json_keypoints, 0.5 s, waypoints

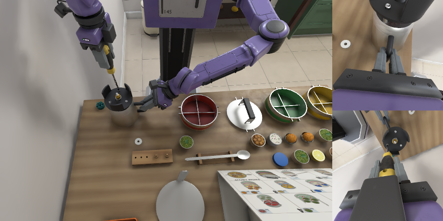R 498 -242 285, 0 0 -100, 98 -19 0, 33. L 523 -150 62, 10 -76 -64, -99 -13 0, 14. Base. Camera 895 -59 674, -50 0 -87, -2 100 1
{"right": {"points": [497.6, -242.5, 405.3, 471.5, -237.0, 285.4, 523.5, -247.0, 285.3]}, "left": {"points": [510.2, -59.2, 139.3, 505.8, -152.4, 62.0, 539.2, -147.9, 62.0]}, "base": [0.0, 0.0, 0.000]}

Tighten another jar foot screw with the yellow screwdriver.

{"right": {"points": [497.6, -241.1, 403.1, 497.0, -219.5, 283.1, 498.6, -262.6, 283.1]}, "left": {"points": [510.6, -58.5, 138.0, 512.1, -151.2, 61.2, 532.0, -148.7, 61.2]}, "base": [0.1, 0.0, -0.001]}
